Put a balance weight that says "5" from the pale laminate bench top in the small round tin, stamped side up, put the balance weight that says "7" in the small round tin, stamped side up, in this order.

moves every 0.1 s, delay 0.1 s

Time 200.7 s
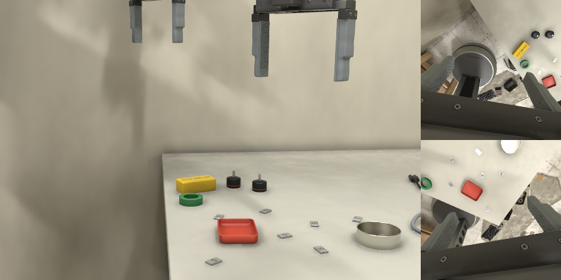C511 R527512412500600500574500432110e506414361 L472500504500600500574500432110e409410510

hold
R500502500 L500502500
R500506500e500507500 L500507500e500507500
R500514500e500514500 L500514500e500514500
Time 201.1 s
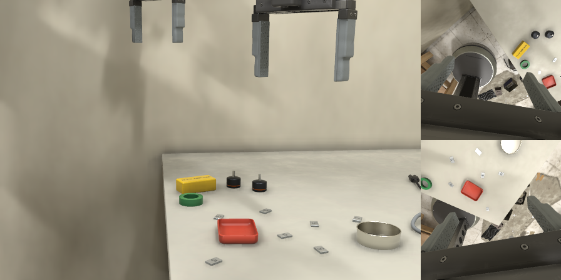C511 R527512412500600500574500432110e506414361 L472500504500600500574500432110e409410510

R500521500e500521500 L500521500e500521500
R500526500e501524501 L500526500e501524501
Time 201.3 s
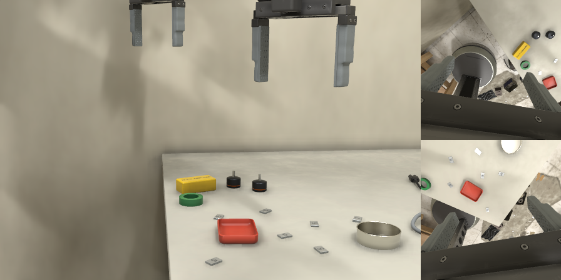C511 R527514412500600500574500432110e506417361 L472503504500600500574500432110e409412510

R500527500e501525501 L500527500e501525501
R499524501e501524500 L500525500e500524501
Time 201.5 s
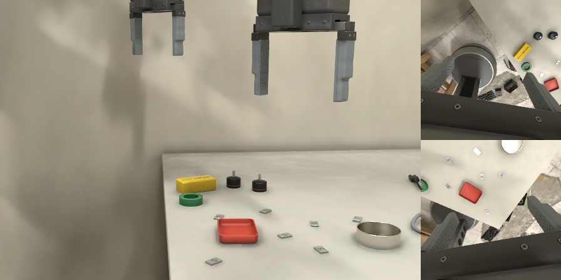C511 R527519412500600500574500432110e506421361 L472508504500600500574500432110e409417510

R499522501e500523500 L499522500e500522500
R499522500e500523500 L499522500e500523500
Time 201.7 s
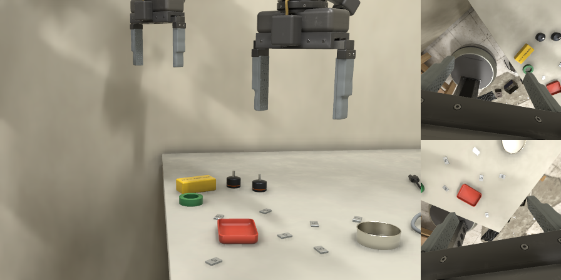C511 R527524412500600500574500432110e507426361 L472513504500600500574500432110e409422510

R500522500e500522500 L499522501e500522500
R500523500e500522500 L500523500e500523500
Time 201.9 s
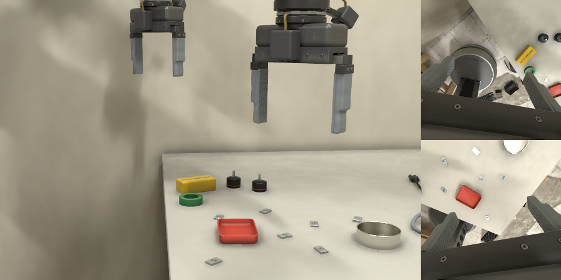C511 R527529412500600500574500432110e507430361 L472517504500600500574500432110e409426510

R500523500e500523500 L500522500e500523500
R500523500e500523500 L500522500e500523500
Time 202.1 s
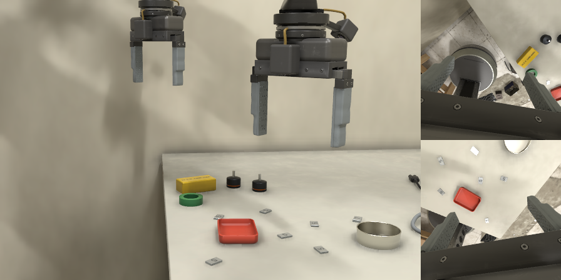C511 R527533412500600500574500432110e507435361 L472522504500600500574500432110e409430510

R499522500e500523500 L499523500e500523500
R499522500e500523500 L499523500e500522500
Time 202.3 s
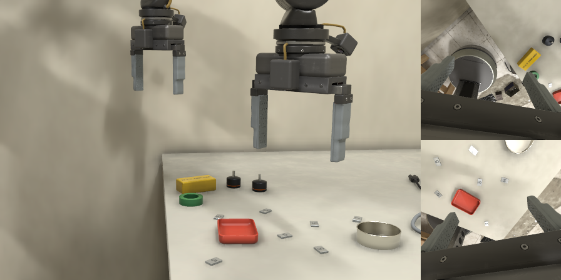C511 R527538412500600500574500432110e507439361 L472526504500600500574500432110e409435510

R499521500e500522500 L500522500e500522500
R500519500e499521500 L500519500e499520499
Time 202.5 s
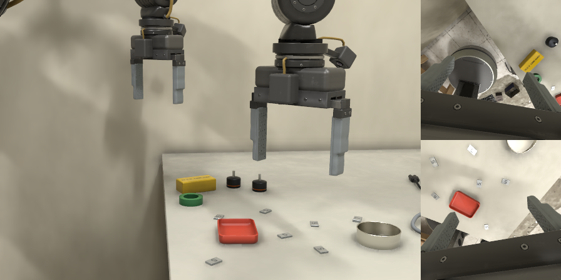C511 R527542412500600500574500432110e507444361 L472530504500600500574500432110e409439511

R500514500e497518499 L500513500e498517498
L499507500
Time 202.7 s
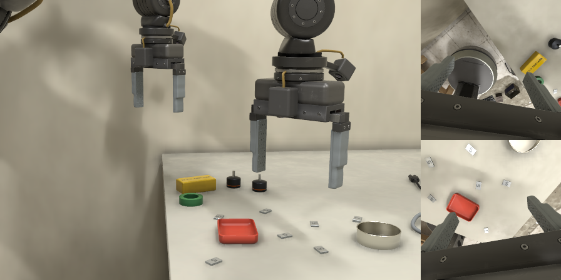C511 R527546412500600500574500432110e507448361 L472534504500600500574500432110e409443510

hold
hold
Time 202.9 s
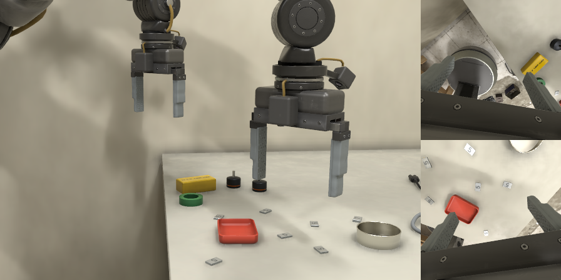C511 R527548412500600500574500432110e506451361 L472536504500600500574500432110e409446510

hold
hold
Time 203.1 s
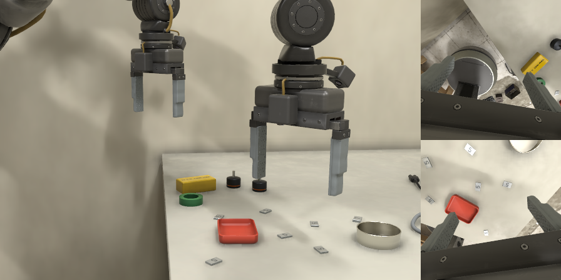C511 R527547412500600500574500433110e506450361 L472536504500600500574500432110e409446510

hold
R500507505500506500460 L500500500
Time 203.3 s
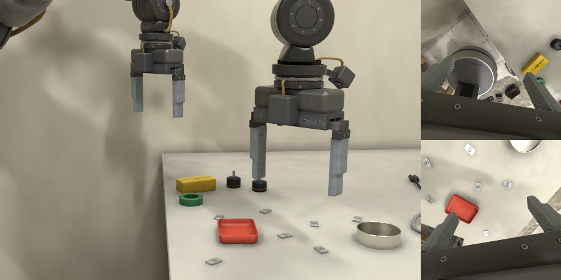C511 R527548412500600500574500432110e506450361 L472536504500600500574500432110e409446510

R499515511500513500460
R500526518500520500460
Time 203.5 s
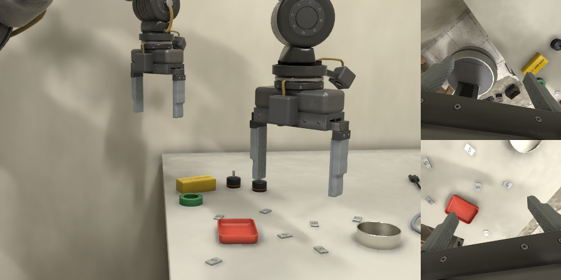C511 R527548412500600500572500431107e506450361 L472536504500600500574500432110e409446510

R500532521500522500460
R500529517500521500460
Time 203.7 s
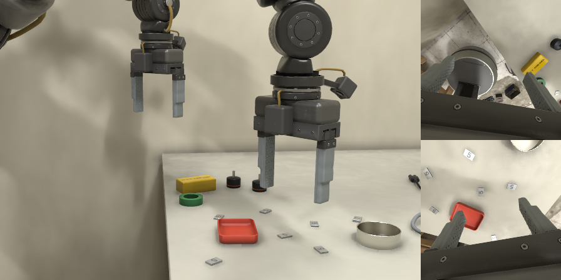C511 R527553415500600500563500423078e509452365 L472536504500600500574500432110e409446510

R499520511500518500463
R499510504501511500500
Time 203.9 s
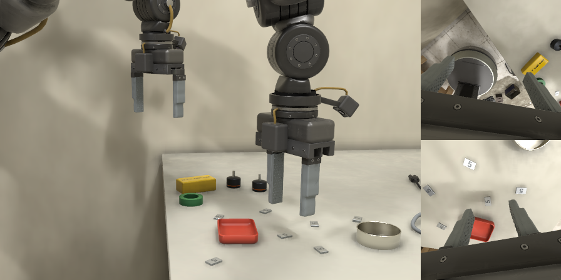C511 R527559419500600499551500414049e511455371 L472536504500600500574500432110e409446510

R499504501501505500500
hold
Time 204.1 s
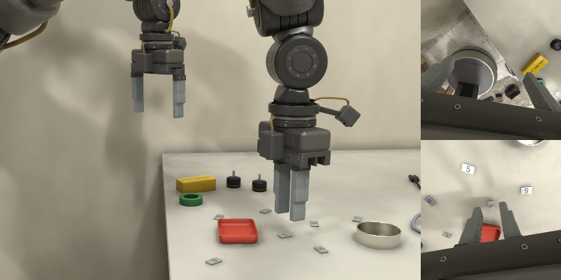C511 R527562420499600499543500410026e512456372 L472536504500600500574500432110e409446510

hold
hold
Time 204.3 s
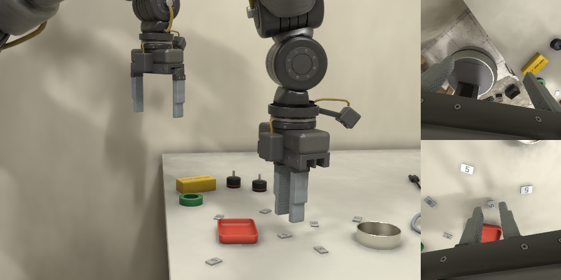C511 R527562420499600500542500409026e512456372 L472536504500600500574500432110e409446510

R500508501500498499500
R500515501500497499500
R500519500
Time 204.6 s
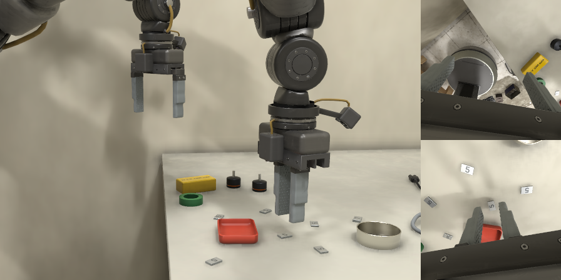C511 R527563420500600500543500410026e513457372 L472536504500600500574500432110e409446510

R501515500
R500510500
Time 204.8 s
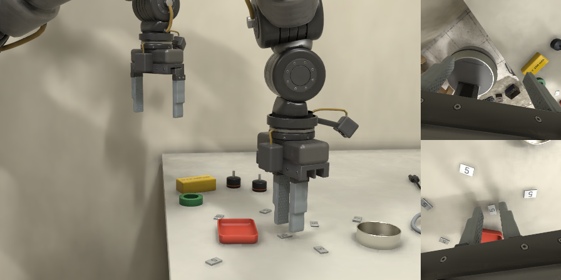C511 R527566420500600500544500410026e514459373 L472536504500600500574500432110e409446510

R499505501
hold
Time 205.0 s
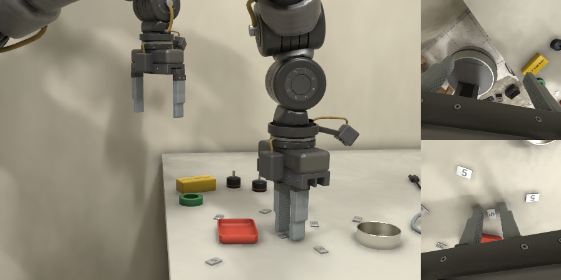C511 R527569420500600500544500410026e514460374 L472536504500600500574500432110e409446510

R499502500500500500474
hold
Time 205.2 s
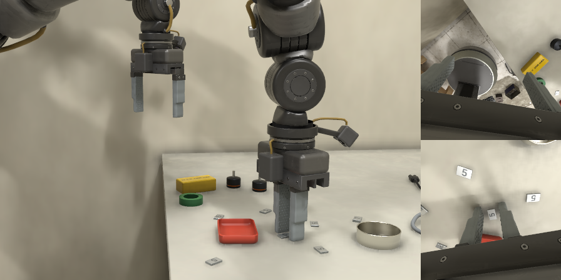C511 R527569420500600500544500410026e514460374 L472536504500600500574500432110e409446510

hold
hold
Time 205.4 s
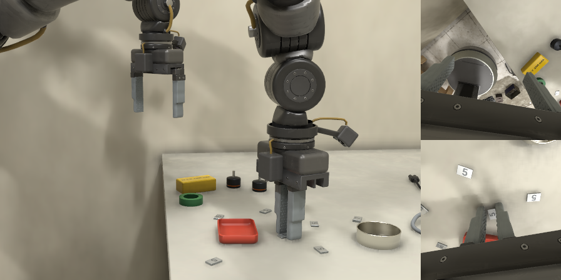C511 R527569420500600500544500410012e514460374 L472536504500600500574500432110e409446510

hold
hold
hold
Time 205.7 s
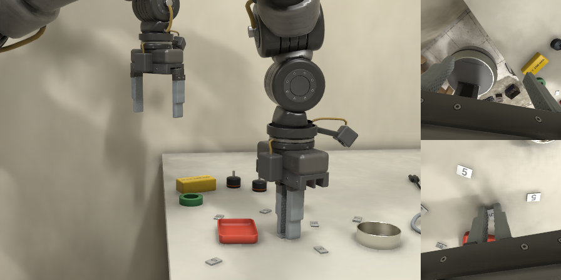C511 R527569420500600500544500410011e514460374 L472536504500600500574500432110e409446510

hold
R500495500
R501487500
R503478500
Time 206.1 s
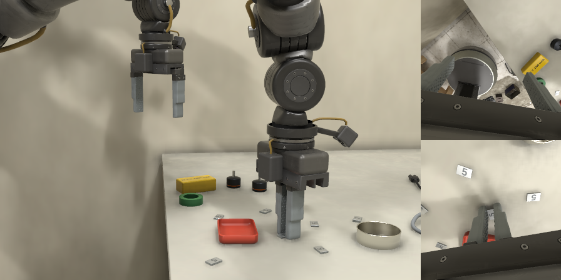C511 R527569420500600500544500410011e514460374 L472536504500600500574500432110e409446510

R504476499
R504482499
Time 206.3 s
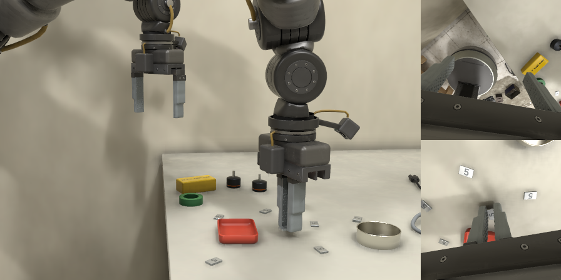C511 R528565420500600500544500410011e513458373 L472536504500600500574500432110e409446510

hold
hold
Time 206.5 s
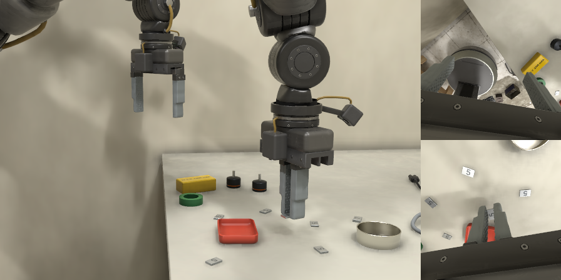C511 R529561420500600500544500410011e512456372 L472536504500600500574500432110e409446510

hold
hold
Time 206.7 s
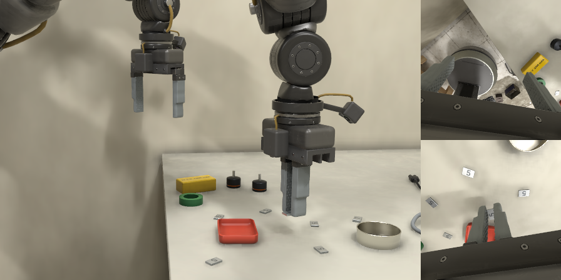C511 R529560420500600500544500410011e512456372 L472536504500600500574500432110e409446510

R504496499500497500500
R511492497500494500500
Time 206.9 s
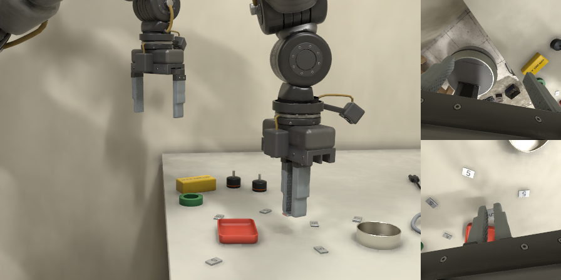C511 R529560420500600500544500410011e512456372 L472536504500600500574500432110e409446510

R524490495500491500500
R535491492500489500500
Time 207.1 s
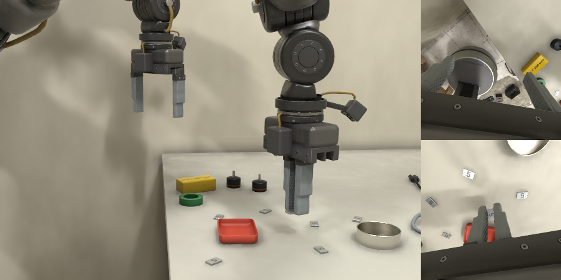C511 R530559420500600500548500412011e512455371 L472536504500600500574500432110e409446510

R543495490500487500500
R546500489500486500500
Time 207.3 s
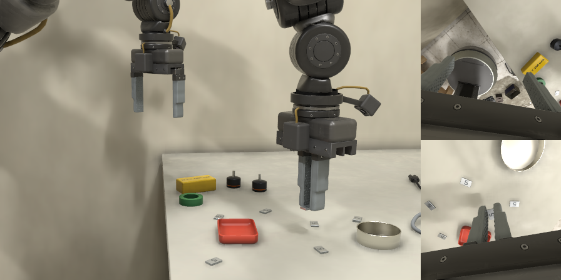C511 R537557418500600500554500416011e512454372 L472536504500600500574500432110e409446510

R542505490499486499500
R534509492500488499500
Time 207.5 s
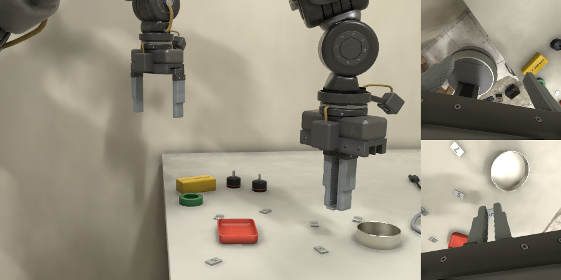C511 R546557416499600500562501421011e512455374 L472536504500600500574500432110e409446510

R523510494500490499500
R514508496500491499500
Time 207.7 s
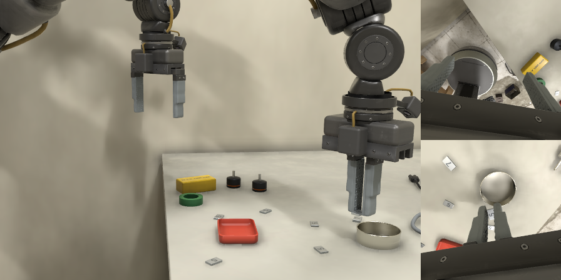C511 R553559414500600500568500427011e514456377 L472536504500600500574500432110e409446510

R505505498
R501502500500498500500
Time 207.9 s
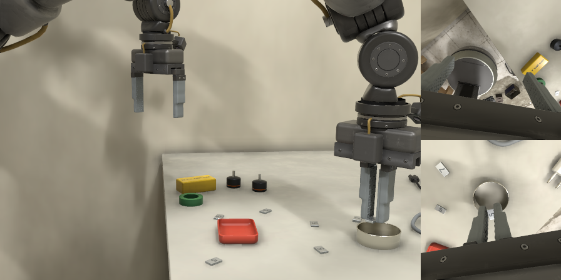C511 R556561413500600500572500431011e514458378 L472536504500600500574500432110e409446510

hold
hold
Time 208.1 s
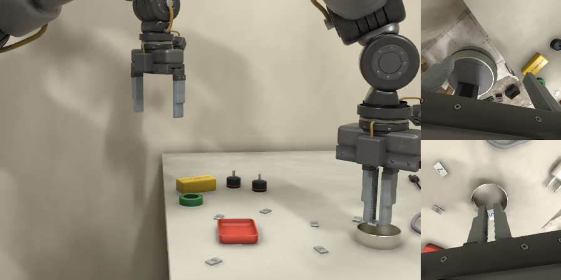C511 R556561413500600500574500432011e514458379 L472536504500600500574500432110e409446510

hold
R500507500
R500515500
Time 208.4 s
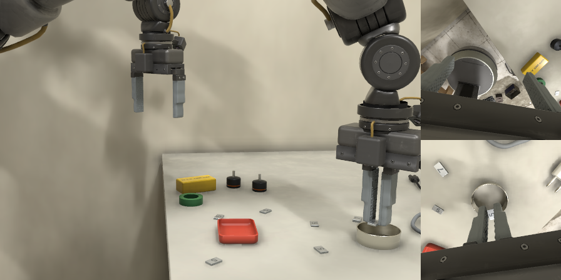C511 R556561413500600500574500432011e515458379 L472536504500600500574500432110e409446510

R500518500
R500515501
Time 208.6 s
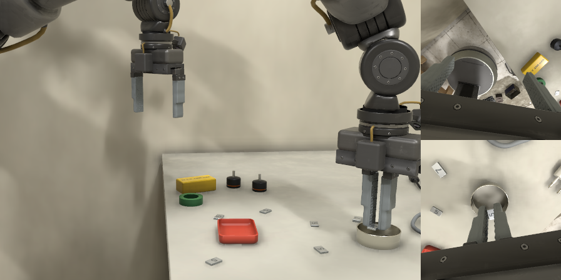C511 R556564413500600500574500432011e515460379 L472536504500600500574500432110e409446510

R499510500
R499505500
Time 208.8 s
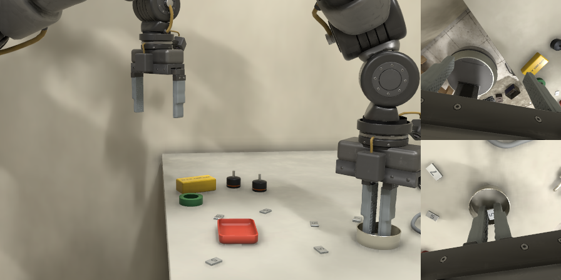C511 R557567413500600500574500432011e516461380 L472536504500600500574500432110e409446510

R499502500
hold
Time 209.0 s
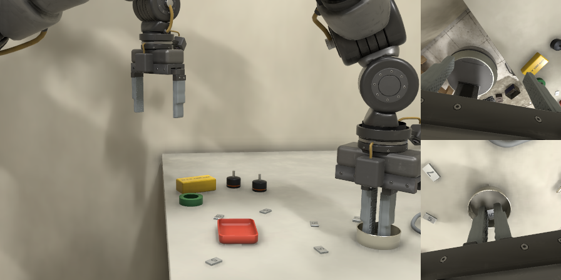C511 R556568413500600500574500432011e516462380 L472536504500600500574500432110e409446510

hold
R500500500500500500510
R500500500500500500504
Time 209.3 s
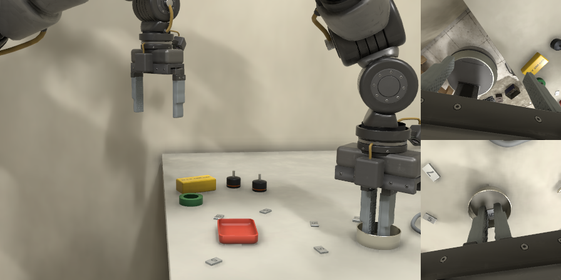C511 R556568413500600500574500432011e516462380 L472536504500600500574500432110e409446510

hold
hold
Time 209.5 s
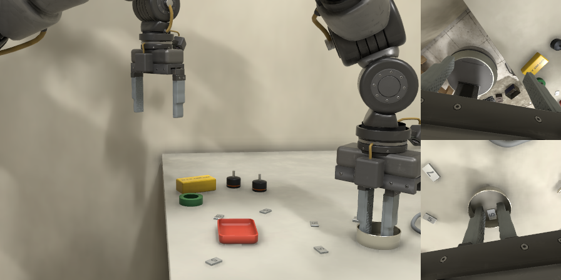C511 R556568413500600500574500432020e516462380 L472536504500600500574500432110e409446510

hold
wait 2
R500494500
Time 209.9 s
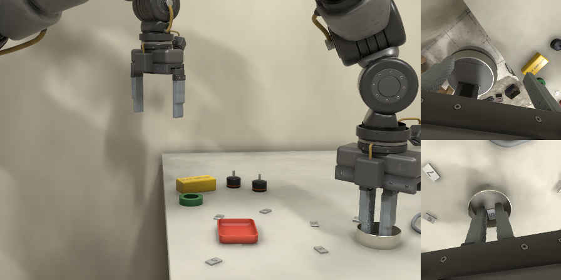C511 R556568413500600500574500432015e516462380 L472536504500600500574500432110e409446510

R500487500
R500478500
